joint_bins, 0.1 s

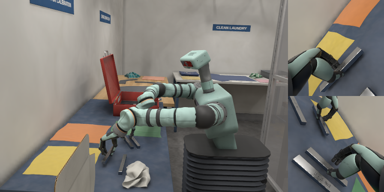R joints 120 2 -76 61 -140 85 -138, 534 247 32, 0 0 -100, 92 39 0, 20, tips 13 23 105, 18 55 105, 4 56 105. L joints 94 99 -81 98 108 -52 29, 594 423 26, 0 0 -100, -99 14 0, 9, tips 13 -27 104, 16 -48 105, 4 -48 105. Torso joints 121. Base. Camera 401 1452 528, 5 -97 -23, -100 -6 4

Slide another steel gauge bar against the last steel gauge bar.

129 129 128 130 128 129 129 77 128 128 128 128 129 128 128 128 128 128 130 128 128 129 127 128 0 128 128 128 128 128 128 128 128 128 128 128 128 128
